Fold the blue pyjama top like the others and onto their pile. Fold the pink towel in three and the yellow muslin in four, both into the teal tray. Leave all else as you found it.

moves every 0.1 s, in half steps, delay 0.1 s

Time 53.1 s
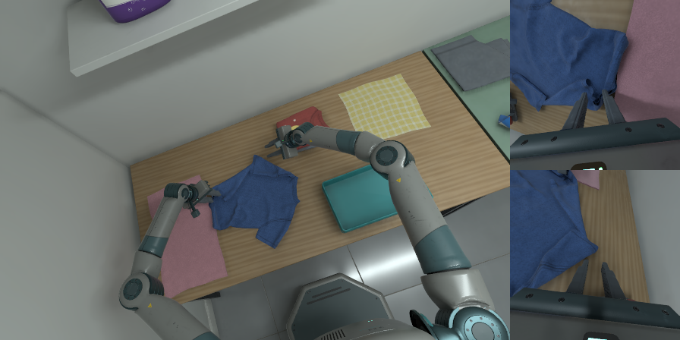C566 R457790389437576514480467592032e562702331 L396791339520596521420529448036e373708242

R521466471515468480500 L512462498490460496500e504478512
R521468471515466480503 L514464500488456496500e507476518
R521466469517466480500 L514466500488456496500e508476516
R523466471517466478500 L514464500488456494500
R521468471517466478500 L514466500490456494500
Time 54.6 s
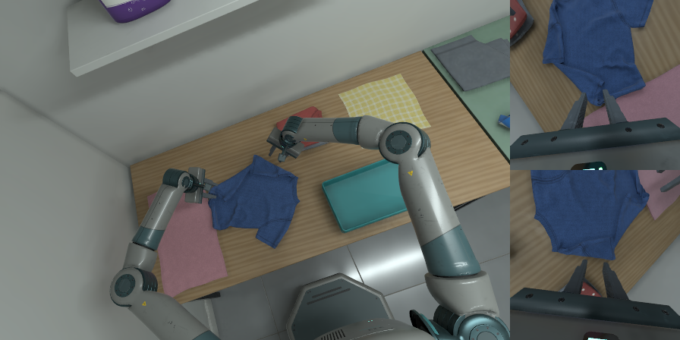C566 R468771372467594509416466543038e560673329 L403771340514598515495516401039e376695247

hold
R504496496
hold
hold
hold
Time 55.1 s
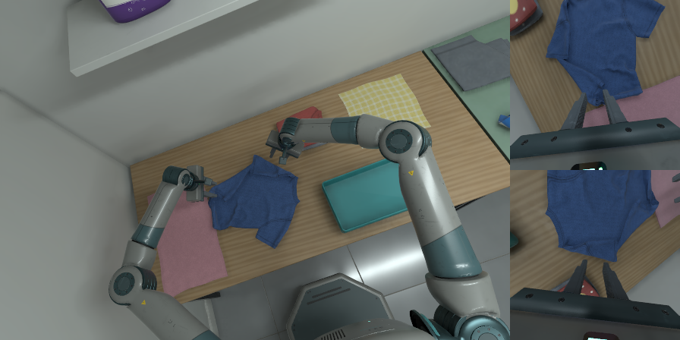C566 R469770371470595509413469537038e560672329 L403770340514598514502514401039e376694247

hold
hold
R509502462498502496500 L518500505498502500500
R514506428496502492500 L534502511496504502497
R517510402496504488500e490468490 L550504517496506502500
R519512396494506486500e492478492 L553504520496508504500
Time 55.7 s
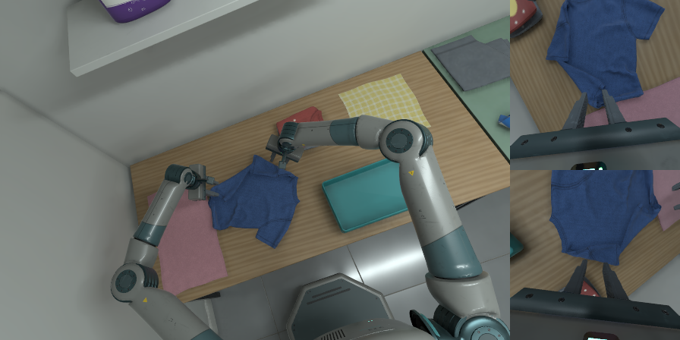C566 R470771363473596508412472539038e560668328 L407770342514598512501512401036e378694250

R519514396494506484500e486488494 L559508522496508504500
R519514400494506484500e480486491 L561510524496508504500
R517516404494506486500e472484489 L565512524496506506500
R517518408492506486500e468488489 L569514524496506506500
R514520414492506484500e470502493 L571514526496506506500
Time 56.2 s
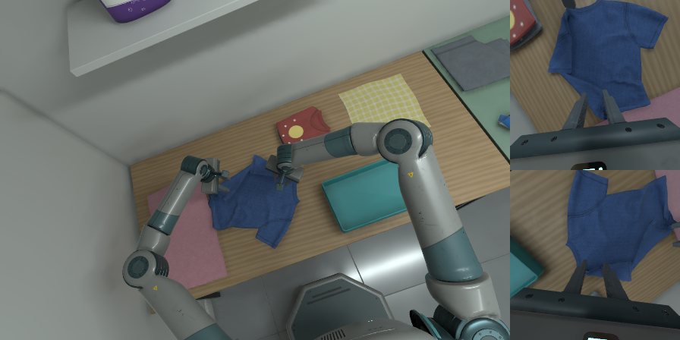C566 R473774343483598505412482543038e556663326 L419773346511599508495509401036e385695260

R512520420492504484500e474520499 L575518528496506506500
R510524426494504488500e476520499 L577520530496506506500
R510524430496504490500e474514497 L581522530496506508497
R510526434498504492500 L583524532498506508500
R508526436498504492500 L587526532498508508500
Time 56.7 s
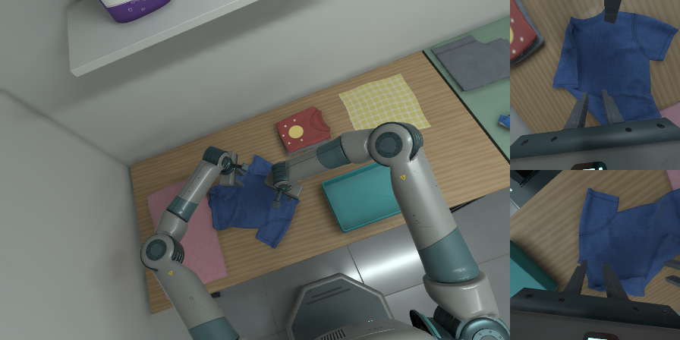C566 R474779329492600502412492547038e551664325 L434777353507600505491505401033e397696271

R508530440498504492500 L589530533498506506500
R506532444498504494503 L591532535496506506500e590522561
R505534448498504494500 L595534535496506506500e598522561
R503536450498504494500 L599536537496506506500e606522559
R503536456498504492500 L603538539498506506500
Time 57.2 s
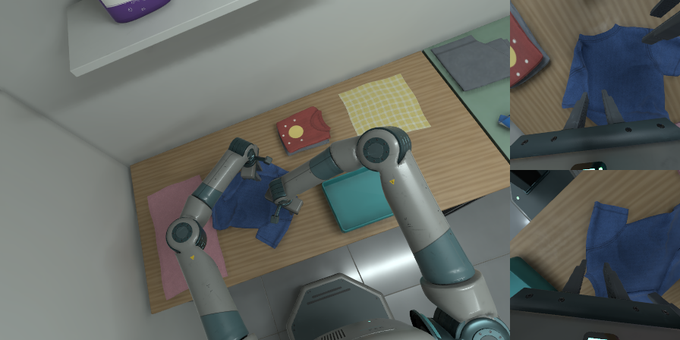C566 R475786318497600502413496549041e544665323 L452784360503600501486502401033e414700282

R503536460 L599538539498506506500
R503526472498502494500 L573526528498504506500
hold
hold
L504500498
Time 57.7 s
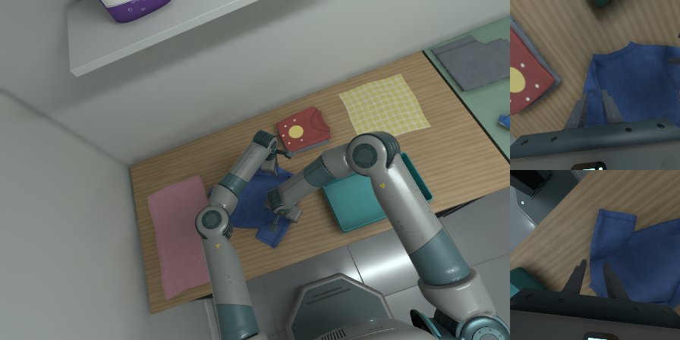C566 R475791313500600500414500550041e539668322 L465789365500600500484500401033e429704289

hold
hold
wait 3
R500498500
hold
hold
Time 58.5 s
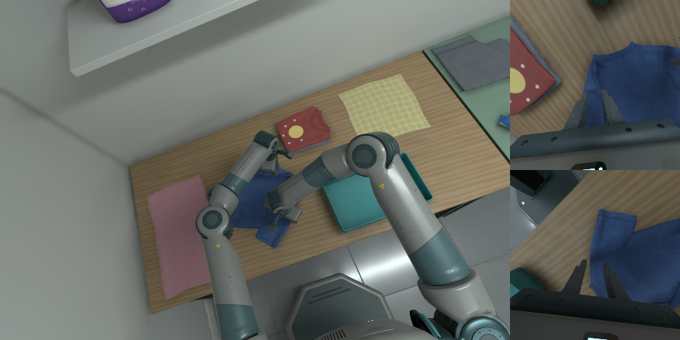C566 R475791313500600500414500550041e539668322 L465790365500600500484500401033e429704289

hold
R502516496e506530510 L504514494500496500500
R502532496500500502500e510552516 L506530492500490500500
R502542496e508558516 L508540490500484500500
R502542498 L508540490502482500500
R502534496 L506532492
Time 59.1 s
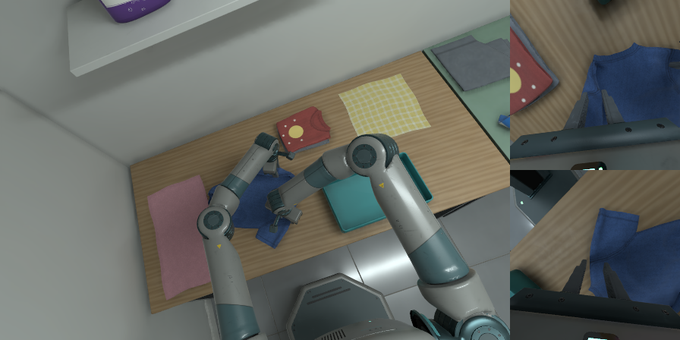C566 R475796313500600500414500550041e540675324 L465794364500600500489500401033e430707289

R500526496 L504524494
R500520496500500500500e498530504 L502518496
R500516498e508536508 L502516498
R502514498e514538510 L500512498
R502510500e516536510 L500508498
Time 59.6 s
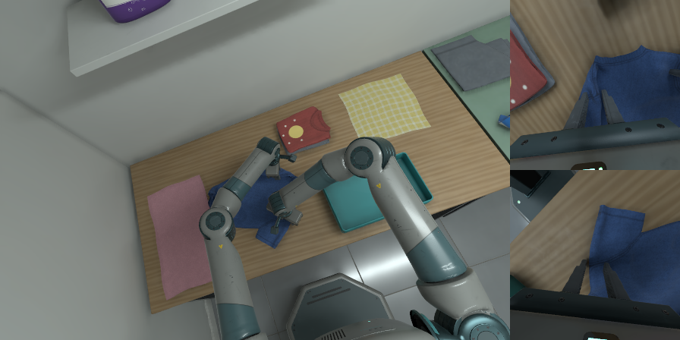C566 R475801313500600500414500550041e541681325 L466799364500600501493501400033e430710289

Re510522506
hold
hold
hold
R502502498500500500495 L502500498500500500493
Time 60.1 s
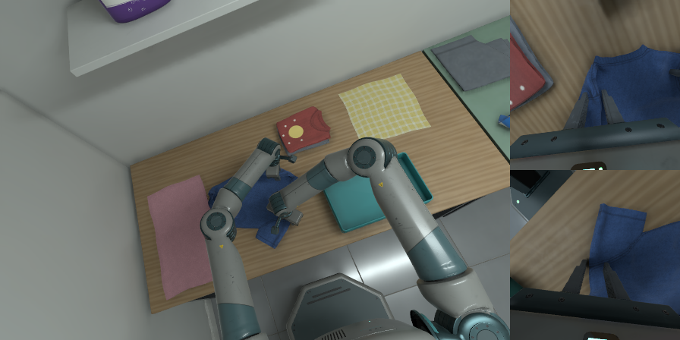C566 R475802313499600500414500550041e542683326 L466800364500600501493501400033e430710289

R502502498500500500489 L502500498500500500489
hold
hold
hold
R504502498500502498494 L502498498500500500497
hold
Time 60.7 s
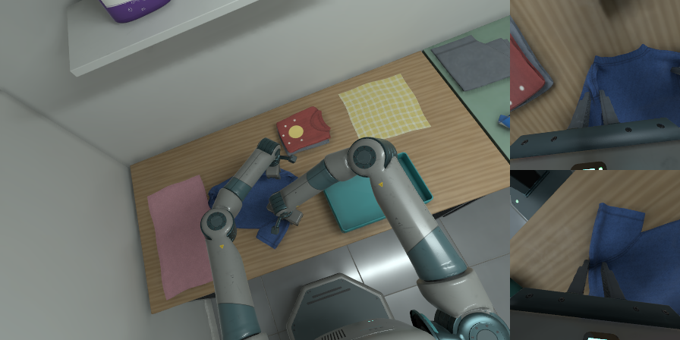C566 R475802313499600500414499550024e542683326 L466800364500600501493501400019e430710289

hold
hold
R502502498500500500494 L500498498500500500497
hold
hold
